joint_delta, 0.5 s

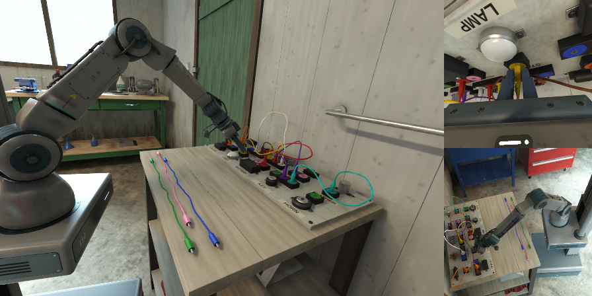R joints -38 38 -11 91 -46 25 77, 686 261 51, 64 -10 -76, 15 99 0, 13. Torso joints 386. Base. Camera 386 -521 318, 24 92 -31, 97 -23 7

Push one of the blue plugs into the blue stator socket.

R497488501506502506498505 B500500500
